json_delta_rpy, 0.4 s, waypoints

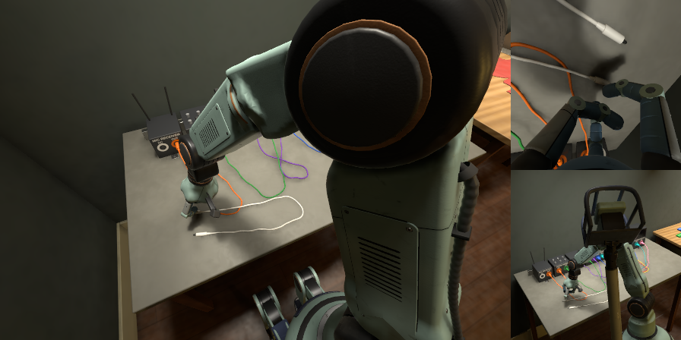R 384 217 37, 9 22 -97, 36 90 24, 29, tips 0 29 102, 16 9 133, -17 10 133. Base. Camera 48 180 589, 56 -25 -79, -41 -91 0

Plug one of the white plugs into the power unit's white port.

{"arm": {"position": {"x": -11.5, "y": -7.1, "z": -31.1}, "rotation": {"roll": 0.1, "pitch": 0.0, "yaw": 0.4}, "thumb": {"thumb_x": 0.0, "thumb_y": -0.1, "thumb_z": 0.0}, "index": {"index_x": 0.3, "index_y": 0.2, "index_z": 0.1}, "middle": {"middle_x": -0.7, "middle_y": 0.7, "middle_z": 0.1}}, "base": {"forward": 0.0, "left": -0.1, "turn_left": 0.0}}
